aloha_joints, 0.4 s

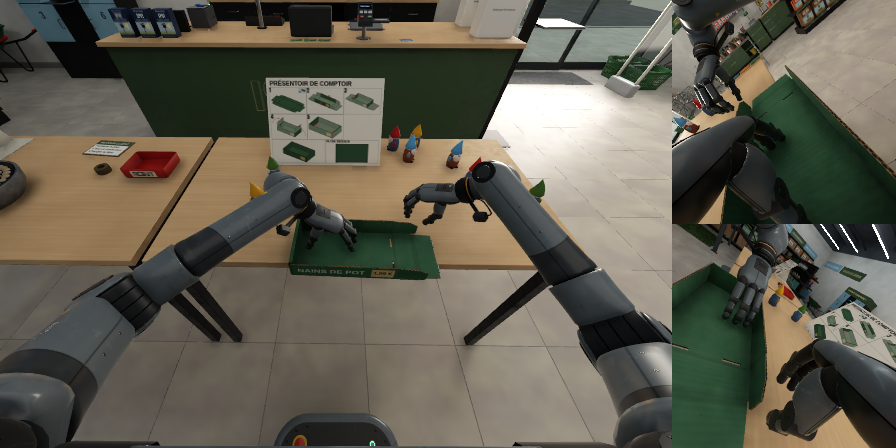R joints 29 45 -18 86 85 -66 -47, 634 -235 816, 10 17 -98, 46 86 20, 36, tips 17 21 124, 26 73 125, 6 73 124, -15 74 121. L joints 42 33 -46 92 76 -68 -41, 558 17 778, 1 0 -100, -3 100 -1, 96, tips 17 13 122, 29 -106 123, 6 -107 124, -18 -107 121. Torso joints 591. Base. Head 0 48. Camera 129 1 1344, 67 0 -74, 0 -100 0
[0.738, 0.580, -0.795, 1.602, 1.335, -1.183, -0.716, 1.00, 0.017, 0.013, 0.122, 0.029, -0.106, 0.123, 0.006, -0.107, 0.124, -0.018, -0.107, 0.121, 0.506, 0.785, -0.315, 1.503, 1.481, -1.150, -0.827, 0.37, 0.017, 0.021, 0.124, 0.026, 0.073, 0.125, 0.006, 0.073, 0.124, -0.015, 0.074, 0.121, 0.591, 0.000, 0.000, 0.000, 0.002, 0.839]

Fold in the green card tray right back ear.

[0.733, 0.567, -0.808, 1.573, 1.326, -1.170, -0.733, 1.00, 0.017, 0.013, 0.122, 0.030, -0.106, 0.123, 0.006, -0.107, 0.124, -0.018, -0.106, 0.121, 0.339, 0.819, -0.295, 1.691, 1.446, -1.095, -0.777, 0.38, 0.017, 0.020, 0.124, 0.026, 0.073, 0.125, 0.006, 0.074, 0.124, -0.015, 0.074, 0.121, 0.591, 0.000, 0.000, 0.001, 0.001, 0.839]
